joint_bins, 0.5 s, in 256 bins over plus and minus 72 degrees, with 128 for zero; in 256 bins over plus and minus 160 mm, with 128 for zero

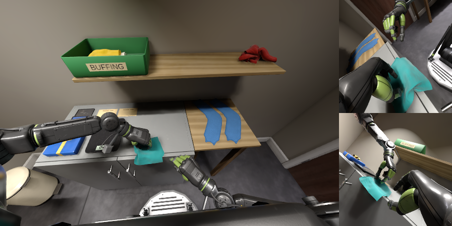R joints -5 53 -66 127 -101 -32 120, 271 -39 838, 58 55 -60, 44 40 80, 16, tips 15 25 124, 15 69 125, 7 44 74, -10 40 66, -22 39 59. L joints 75 50 -99 112 100 -45 -47, 362 101 832, 1 -1 -100, 12 99 -1, 15, tips 15 -26 124, 15 -68 125, 6 -43 74, -10 -40 66, -22 -39 59. Torso joints 412. Base. Camera 100 -6 1379, 67 -5 -74, -8 -100 0

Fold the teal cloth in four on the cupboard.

129 124 124 122 118 124 135 41 128 127 128 128 128 129 128 128 129 128 127 128 128 128 128 133 130 132 131 132 123 132 44 128 128 128 128 127 128 128 128 128 128 128 128 128 128 128 128 128 128 128
